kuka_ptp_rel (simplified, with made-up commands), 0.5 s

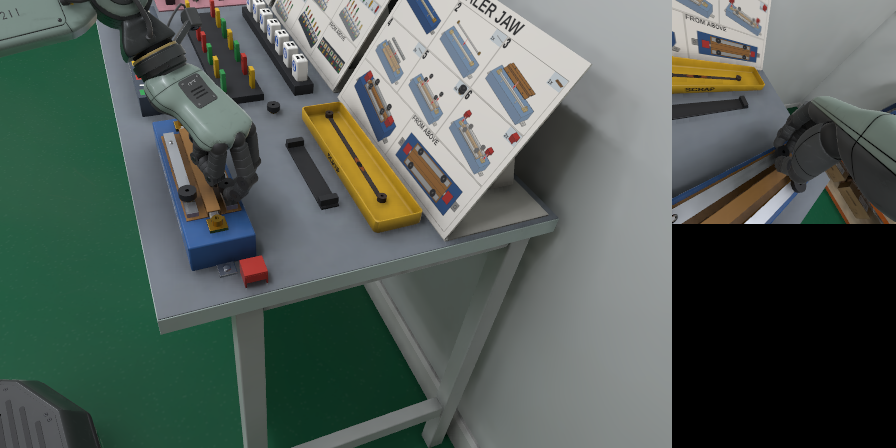R joints 1 7 89 -33 -79 65, 582 -109 874, 1 0 -100, 43 -90 0, 12, tips 15 41 147, 31 70 149, 7 75 149, -13 51 67. Torso joints 789. Base. Camera 375 -690 1361, 42 60 -68, 86 -51 7

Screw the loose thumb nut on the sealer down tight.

PTP_REL {A1 -1.99, A2 5.22, A3 -6.89, A4 -3.03, A5 -10.19, A6 17.69}
GRIP(0.0)
SET_thumb({thumb_x 1.9, thumb_y -5.1, thumb_z 2.9})
SET_index({index_x -0.2, index_y 2.5, index_z 0.9})
SET_middle({middle_x 0.4, middle_y 2.0, middle_z 1.3})
